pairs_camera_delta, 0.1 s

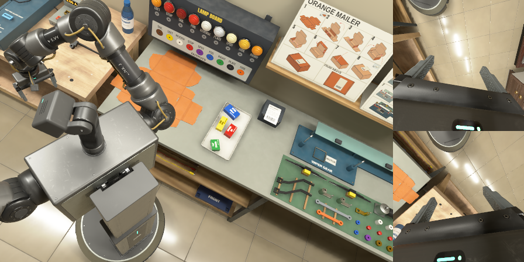R -616 -159 1124, -18 45 88, -75 51 -42, 110. L -933 108 893, -18 45 88, -75 51 -42, 110. Base. Camera 1369, 18 -45 -88

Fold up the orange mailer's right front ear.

R: position x=-1 y=-2 z=+2 rotation rx=-0.1 ry=+0.0 rz=+0.0 | L: position x=-1 y=-2 z=+2 rotation rx=-0.1 ry=+0.0 rz=+0.0 | base forward=+0 left=+0 turn_left=-2.4
